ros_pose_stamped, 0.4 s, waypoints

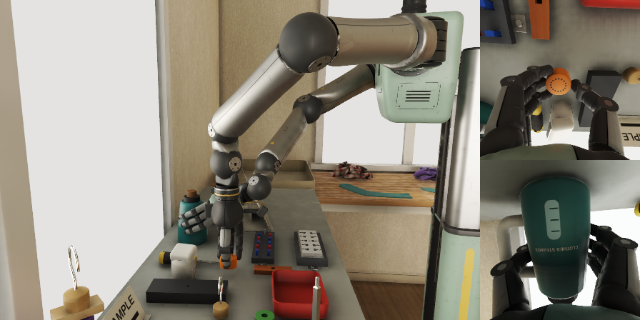R 664 201 71, 88 14 -45, -15 99 0, 72, tips 0 -47 145, 23 47 146, 0 43 147, -23 36 146. L 482 387 54, -1 1 -100, -17 99 1, 37, tips 0 26 145, 23 -20 146, 0 -29 148, -23 -19 145. Base. Camera 224 1163 436, 28 -95 -17, -96 -28 0
right_pose: {position: {x: 0.6642, y: 0.2010, z: 0.0711}, orientation: {x: -0.064, y: 0.850, z: 0.041, w: 0.521}}
right_gripper: {position: 0.0723}
right_thumb: {thumb_x: 0.0000, thumb_y: -0.0466, thumb_z: 0.1448}
right_index: {index_x: 0.0230, index_y: 0.0466, index_z: 0.1462}
right_middle: {middle_x: 0.0000, middle_y: 0.0434, middle_z: 0.1467}
right_ring: {ring_x: -0.0230, ring_y: 0.0362, ring_z: 0.1463}
left_pose: {position: {x: 0.4816, y: 0.3866, z: 0.0542}, orientation: {x: 0.086, y: -0.996, z: -0.004, w: 0.007}}
left_gripper: {position: 0.0372}
left_thumb: {thumb_x: 0.0000, thumb_y: 0.0257, thumb_z: 0.1445}
left_index: {index_x: 0.0230, index_y: -0.0200, index_z: 0.1455}
left_middle: {middle_x: 0.0000, middle_y: -0.0292, middle_z: 0.1475}
left_ring: {ring_x: -0.0230, ring_y: -0.0193, ring_z: 0.1454}
base: {forward: 0.0000, left: 0.0000, turn_left: 0.000}

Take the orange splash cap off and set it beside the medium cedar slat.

right_pose: {position: {x: 0.6645, y: 0.2006, z: 0.0708}, orientation: {x: -0.066, y: 0.850, z: 0.038, w: 0.522}}
right_gripper: {position: 0.0575}
right_thumb: {thumb_x: 0.0000, thumb_y: -0.0050, thumb_z: 0.1340}
right_index: {index_x: 0.0230, index_y: 0.0166, index_z: 0.1413}
right_middle: {middle_x: 0.0000, middle_y: 0.0151, middle_z: 0.1417}
right_ring: {ring_x: -0.0230, ring_y: 0.0173, ring_z: 0.1425}
left_pose: {position: {x: 0.4823, y: 0.3865, z: 0.0264}, orientation: {x: 0.085, y: -0.996, z: -0.003, w: 0.004}}
left_gripper: {position: 0.0386}
left_thumb: {thumb_x: 0.0000, thumb_y: 0.0269, thumb_z: 0.1446}
left_index: {index_x: 0.0230, index_y: -0.0209, index_z: 0.1455}
left_middle: {middle_x: 0.0000, middle_y: -0.0302, middle_z: 0.1475}
left_ring: {ring_x: -0.0230, ring_y: -0.0202, ring_z: 0.1454}
base: {forward: -0.0002, left: 0.0002, turn_left: 0.000}
